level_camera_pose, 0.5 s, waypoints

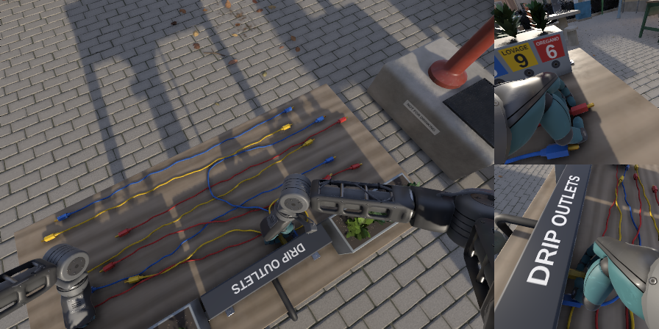R 110 766 80, 42 89 -20, -88 34 -32, 0, tips 14 37 104, 19 58 108, 6 46 62, -10 44 56. L -478 797 -123, -36 92 -18, -41 2 91, 13, tips 18 -27 106, 17 -66 107, 6 -43 74, -10 -40 66. Base. Camera 793, 0 92 40, 100 0 0
R528691270542589480412534468000t500500500i500500500m500500500r500500500 L380699219464592482459502591013t500500500i500500500m500500500r500500500 B500500500

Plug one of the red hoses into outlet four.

R528691270542589480412535468014t502488502i499511500m500499505r500498504 L380699219464592482459502591003t499495500i501510500r500499500
